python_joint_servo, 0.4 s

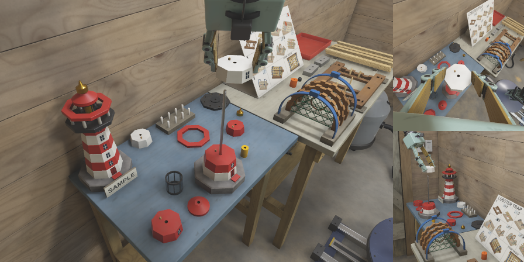R joints -51 45 76 -34 73 -61, 712 560 373, 32 -45 -83, -80 -59 1, 83. Torso joints 179. Camera 375 1061 664, 52 -57 -64, -74 -67 0
arm.servo_j([-0.893, 0.780, 1.331, -0.593, 1.268, -1.068])
arm.gripper.move(0.083)
torso.move(0.179)

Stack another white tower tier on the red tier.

arm.servo_j([-0.913, 0.776, 1.379, -0.644, 1.157, -1.131])
arm.gripper.move(0.062)
